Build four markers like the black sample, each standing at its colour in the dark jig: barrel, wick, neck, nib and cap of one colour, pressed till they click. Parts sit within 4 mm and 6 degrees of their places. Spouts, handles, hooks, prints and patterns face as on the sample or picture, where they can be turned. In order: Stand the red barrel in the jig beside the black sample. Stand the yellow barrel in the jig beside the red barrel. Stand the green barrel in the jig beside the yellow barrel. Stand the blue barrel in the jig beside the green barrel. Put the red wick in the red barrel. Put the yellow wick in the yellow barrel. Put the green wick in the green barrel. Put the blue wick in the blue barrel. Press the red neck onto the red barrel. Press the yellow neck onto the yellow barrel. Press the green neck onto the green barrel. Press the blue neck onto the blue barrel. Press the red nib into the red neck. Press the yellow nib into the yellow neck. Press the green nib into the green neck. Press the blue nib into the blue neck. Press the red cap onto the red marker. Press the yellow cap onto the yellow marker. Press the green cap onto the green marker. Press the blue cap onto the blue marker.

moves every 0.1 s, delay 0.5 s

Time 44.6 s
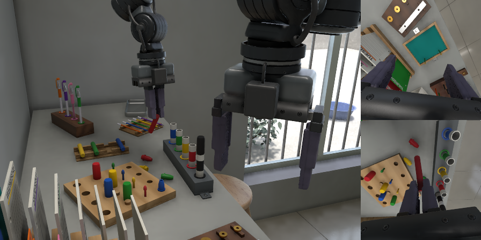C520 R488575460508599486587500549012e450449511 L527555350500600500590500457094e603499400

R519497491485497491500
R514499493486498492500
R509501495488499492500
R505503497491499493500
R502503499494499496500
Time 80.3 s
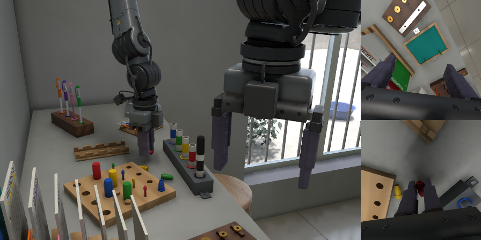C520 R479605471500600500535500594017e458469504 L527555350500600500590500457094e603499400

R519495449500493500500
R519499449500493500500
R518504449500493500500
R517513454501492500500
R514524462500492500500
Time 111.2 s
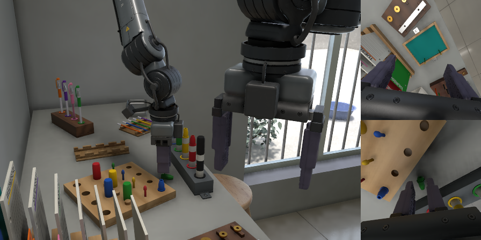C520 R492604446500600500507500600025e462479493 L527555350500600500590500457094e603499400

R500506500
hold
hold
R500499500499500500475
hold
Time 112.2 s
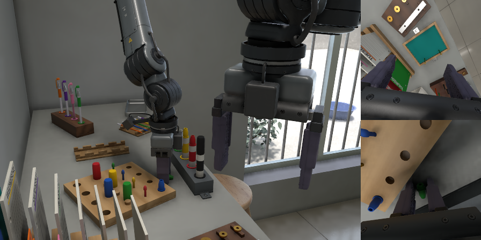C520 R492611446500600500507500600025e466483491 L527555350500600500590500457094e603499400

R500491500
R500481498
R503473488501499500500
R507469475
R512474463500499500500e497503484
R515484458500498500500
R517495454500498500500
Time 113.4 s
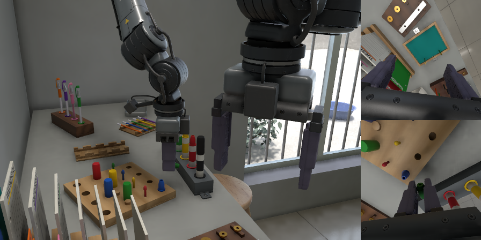C520 R496596432500600500505500600017e463482487 L527555350500600500590500457094e603499400

R500516500
R499511500
hold
R500501500
hold
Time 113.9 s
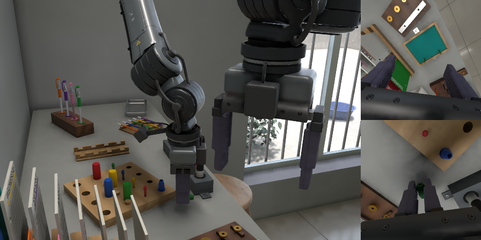C520 R504606413500600500502500600017e473492471 L527555350500600500590500457094e603499400

hold
R500500500500500500512
hold
hold
hold
R500499500
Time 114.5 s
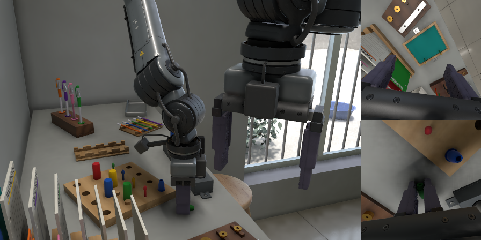C520 R504611413500600500502500600017e476494469 L527555350500600500590500457094e603499400

R500490500500500501500
R500481500500500503500
R500480499500500508500
R501485500501500514500
R502490500501500516500
R502493500500500517500
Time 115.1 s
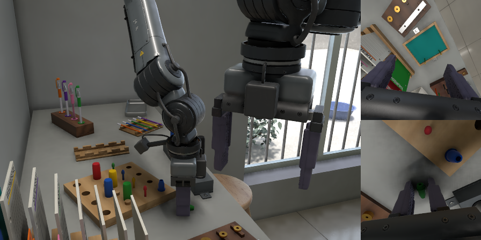C520 R504611413500600500502500600029e476494469 L527555350500600500590500457094e603499400

R500496500500500518500
R501497499500500517500
R501497500500500517500
R501496500501500517500
R502496500501500517500
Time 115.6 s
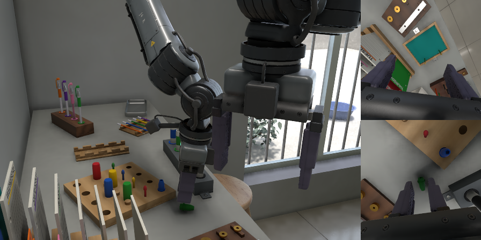C520 R504602413482598501502500600029e475494470 L527555350500600500590500457094e603499400

R502497500500500517500
R501499501500500517500
R501500500500500516500
R501502500501500513500
R501504500501500509500
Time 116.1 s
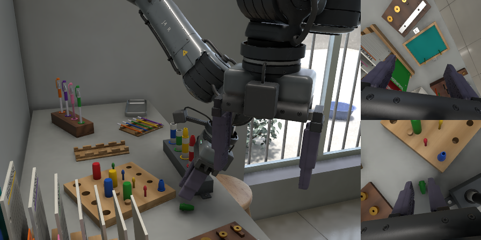C520 R504600413451587501502500600029e481496461 L527555350500600500590500457094e603499400

R500506500500500505500
R500506500
R500504500
hold
hold
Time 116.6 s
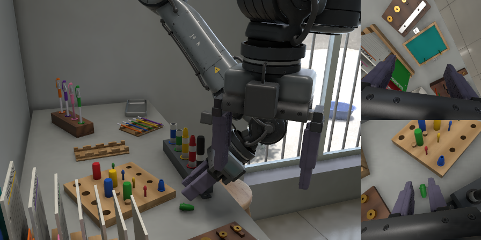C520 R505600413428569502502500600029e493499451 L527555350500600500590500457094e603499400

hold
R499509500500499500500
R499517500
R500516500
R501511500
R500505500
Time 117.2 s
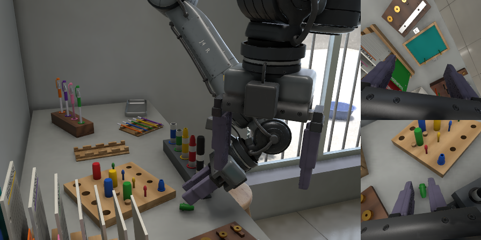C520 R505602413425566502502500600029e497500449 L527555350500600500590500457094e603499400

hold
hold
R499500500500500500471
hold
hold
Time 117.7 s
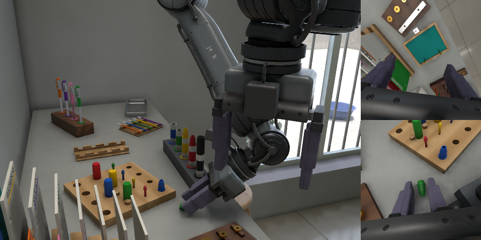C520 R505608413424565501502500600029e503501447 L527555350500600500590500457094e603499400

hold
hold
hold
R500495500
R500486500
R500478502500500496500
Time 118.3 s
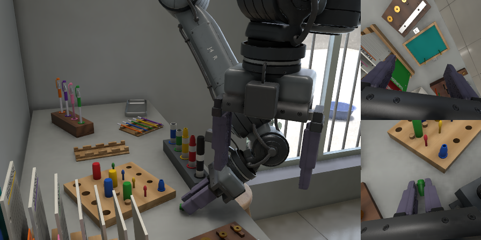C520 R505609413425566501501500600014e503501447 L527555350500600500590500457094e603499400

R499473504500500490500
R496471507500499485500
R495472510500499483500
R495474514500499482500
R495477518500499482500
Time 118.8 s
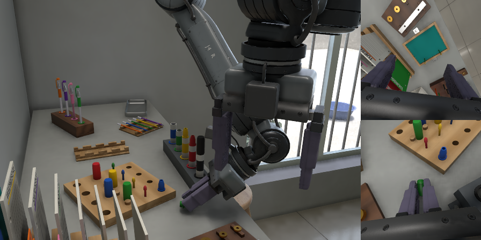C520 R505607413425566501501500600013e500501448 L527555350500600500590500457094e603499400

R495479521500499482500
R495481523501499482500
R494483524501499482500
R494485526500500482500
R494487528500500482500
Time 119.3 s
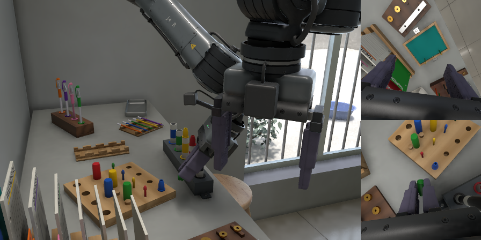C520 R503591418445584500500500600013e477495466 L527555350500600500590500457094e603499400

R494489529500499482500e485475530
R495491530500499482500
R496493531501499482500
R498495532501499481500
R499496531501499481500
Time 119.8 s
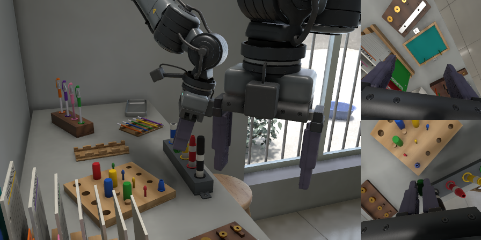C520 R501580430477597500498500600013e470486495 L527555350500600500590500457094e603499400

R499498530501499482500
R501500529501499482500
R501502528501499482500
R502504528501499482500
R503507526501500481500
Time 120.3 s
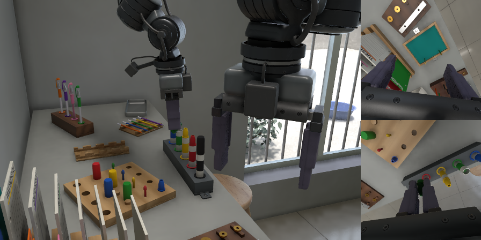C520 R498576445507600500497500600013e460470508 L527555350500600500590500457094e603500400

R503509523501500481500
R503509518501499483500
R503510513501499485500
R502510508501499487500
R501509505501499490500
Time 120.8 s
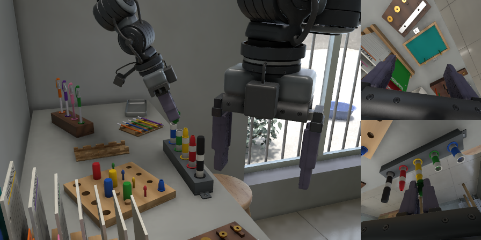C520 R499576463544590503494500600013e455459511 L527555350500600500590500457094e603500400

R501508502501500493500
R501507500
R500505500
hold
hold
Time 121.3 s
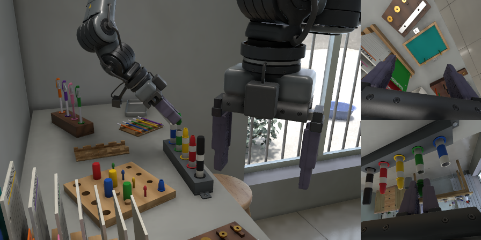C520 R500581472567574504494500600013e458467507 L527555350500600500590500457094e603500400

hold
R501501500499500503500
R501502500499500505500
R500504500500500504500
R500506499
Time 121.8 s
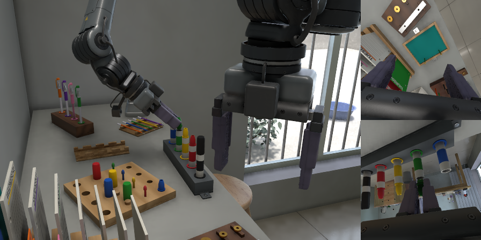C520 R500584473573568505494500600013e460472504 L527555350500600500590500457094e603500400

hold
hold
R500500501
hold
hold
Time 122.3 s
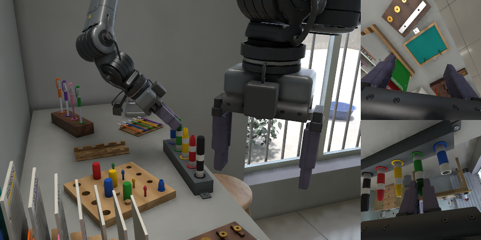C520 R500585473570571505493500600013e460471505 L527555350500600500590500457094e603500400

R500505500
R501508500
R501507499
R501506500
hold
hold
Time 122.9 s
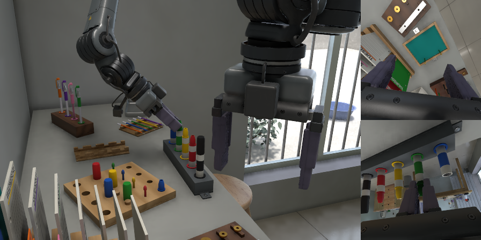C520 R500586473570571505493500600013e460472505 L527555350500600500590500457094e603500400

R501503500500500502512
R500501500500500502516
R500500500
hold
hold
R499498500
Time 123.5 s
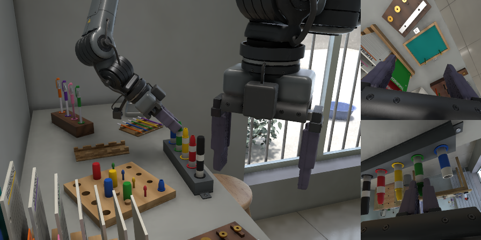C520 R500587473571570505493500600013e461473504 L527555350500600500590500457094e603500400

R500488500
R500478499499500501500
R498479492499500507500
R496486481499500514500
R495495467499500517500
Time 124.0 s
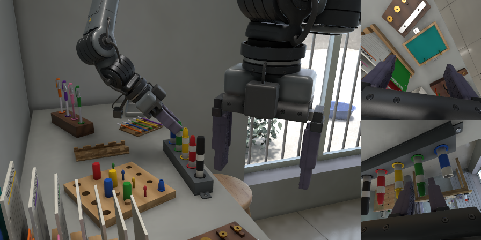C520 R501587473570571505493500600029e461472504 L527555350500600500590500457094e603500400

R493502458499500518500
R491508451498500519500
R490512449498500519500
R490516449499500519500
R491519451499500518500
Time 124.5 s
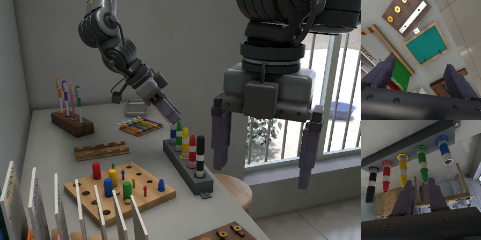C520 R499579469561579504493500600029e456463509 L527555350500600500590500457094e603500400

R492523457499500518500
R493526465499500518500
R496526478499500515500
R498523490499500511500
R499514498499500507500
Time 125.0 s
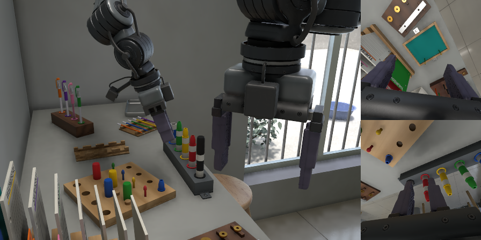C520 R494583443530595502493500600029e460474501 L527555350500600500590500457094e603500400

R499505500
hold
hold
R501511501
R500520501
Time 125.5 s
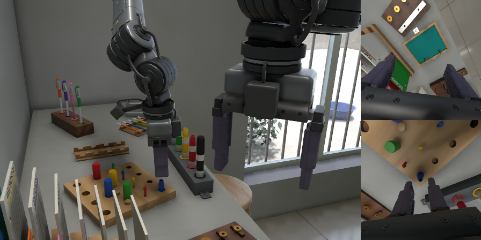C520 R492596426502600500493500600029e468487489 L527555350500600500590500457094e603500400

R501519500
R500513500
R500507500
hold
hold
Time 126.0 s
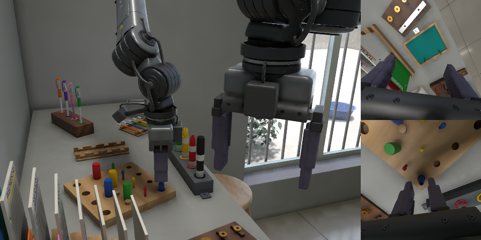C520 R491600426500600500493500600029e470488489 L527555350500600500590500457094e603500400

R499500500500500500471
hold
hold
hold
hold
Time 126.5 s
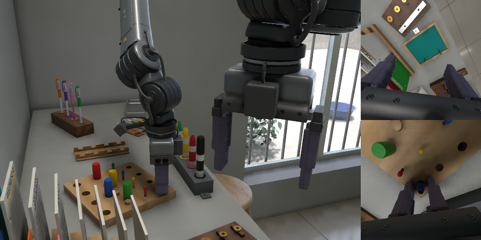C520 R491606426500600500493500600029e472490487 L527555350500600500590500457094e603500400

hold
R500498500
R500490500
R500481502
R501470509
R502463518e488482524
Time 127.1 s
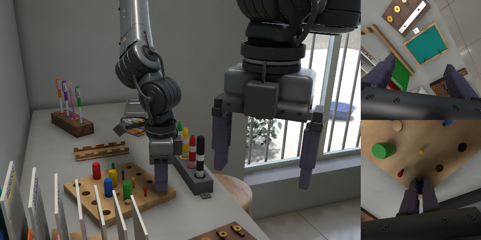C520 R491606427500600500493500600013e472490487 L527555350500600500590500457094e603500400

R502464529
R503468537
R504472543
R504477546
R505482548
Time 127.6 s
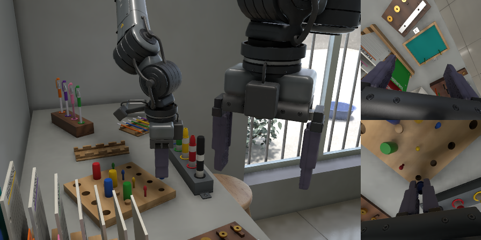C520 R492598428500600500493500600013e468486491 L527555350500600500590500457094e603500400

R505485549
R505490549
R505495550
R505502549
R505509546
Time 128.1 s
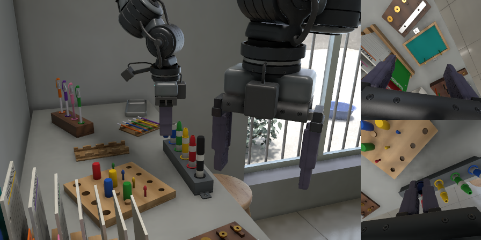C520 R493580451500600500493500600013e460470506 L527555350500600500590500457094e603499400

R503517533
R502520518
R501516507
R500509501
R499504499
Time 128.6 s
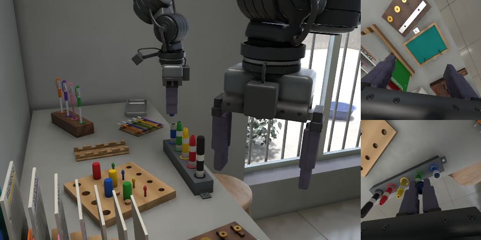C520 R496577475500600500493500600013e454452515 L527555350500600500590500457094e603499400

R500501499
hold
hold
R500501500
R500502500
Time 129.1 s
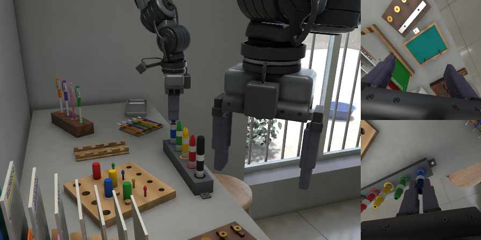C520 R497585485500600500493500600013e457455517 L527555350500600500590500457094e603499400

R500504500
R500506500
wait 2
R499500500
hold
R500501500
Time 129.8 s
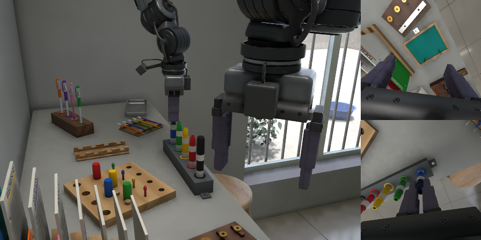C520 R497586485500600500493500600013e458456518 L527555350500600500590500457094e603499400

R500505500
R500509500
R500508500
hold
hold
R501504500500500501510
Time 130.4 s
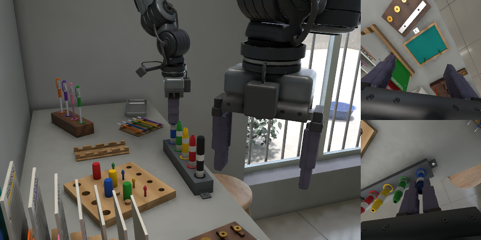C520 R497587485500600500493500600013e458457518 L527555350500600500590500457094e603499400

R501501500
R500500500
hold
hold
R500498500
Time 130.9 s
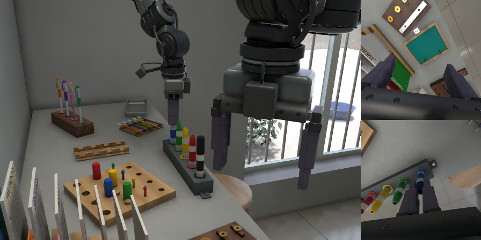C520 R497588485500600500493500600013e459457518 L527555350500600500590500457094e603499400

R500488499
R499478496
R495479480
R492485462
R491493451500500499500
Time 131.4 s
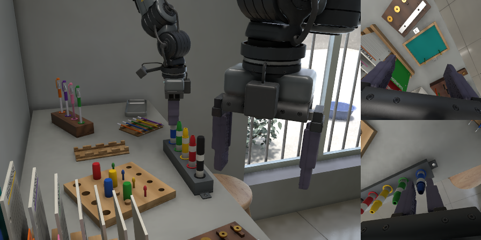C520 R497588485499600500493500600023e459457518 L527555350500600500590500457094e603499400

R490500450
R489504450
R489506450
R489508450
R490510450
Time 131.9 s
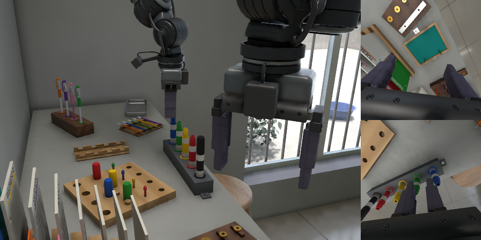C520 R495579476499600500493500600023e455453515 L527555350500600500590500457094e603499400

R490512451
R490515452
R491520455
R492524460
R494524472
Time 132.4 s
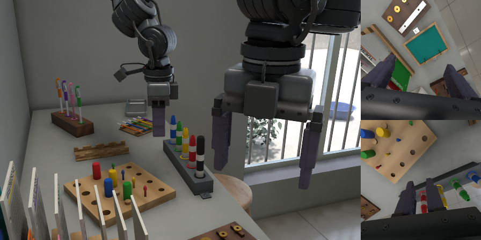C520 R488582446500600500493500600023e458468506 L527555350500600500590500457094e603499400

R497522485
R498513495
R500504499
R499500500
hold
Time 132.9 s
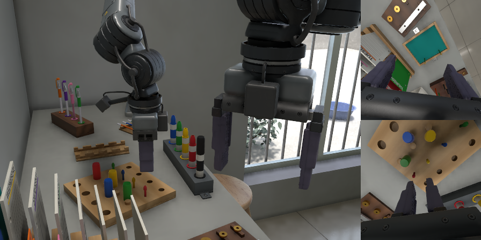C520 R483592422500600500493500600023e465484489 L527555350500600500590500457094e603499400

R500501501
R500507500
R500513500
R500512500
R500508500
R500504500
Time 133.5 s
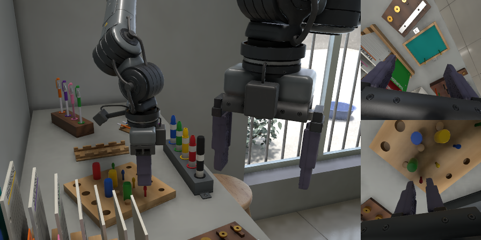C520 R483597419500600500493500600023e468487484 L527555350500600500590500457094e603499400

hold
R500500500
R500500500500500500477
hold
hold
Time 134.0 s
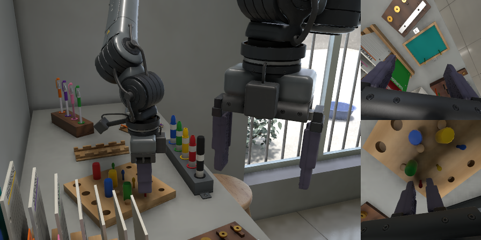C520 R483602420500600500493500600023e469489482 L527555350500600500590500457094e603499400

hold
hold
hold
R500498500
R500490500
R500480501
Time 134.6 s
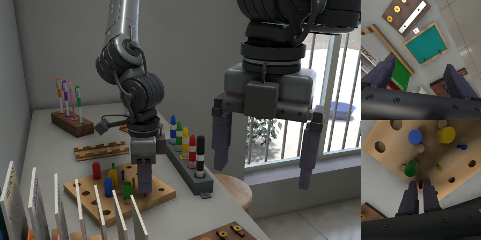C520 R483602420500600500493500600008e470489482 L527555350500600500590500457094e603499400

R505470506
R512463513
R521464521
R527469528
R531474533
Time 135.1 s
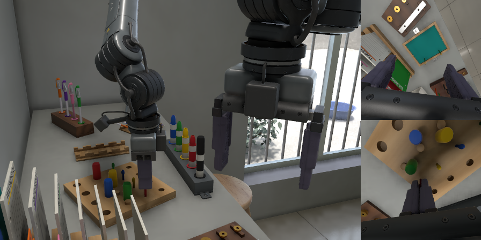C520 R483599420500600500493500600006e469488483 L527555350500600500590500457094e603499400

R531476534
R531478535
R530480534
R525488528
R518496520
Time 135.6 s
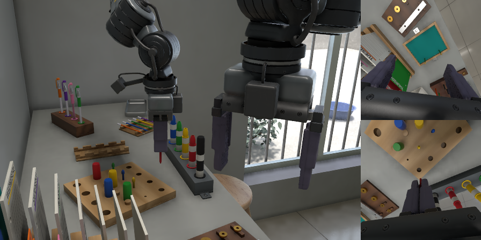C520 R493581430500600500493500600006e464481494 L527555350500600500590500457094e603499400

R510502510
R503506503
hold
hold
R500500500
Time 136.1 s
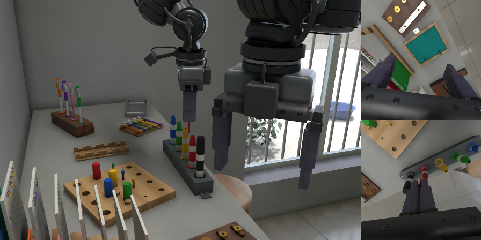C520 R508571447500600500493500600006e462474505 L527555350500600500590500457094e603499400

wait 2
R500501500
R500503500
R501507500
R501511500
R500516500
R499520500
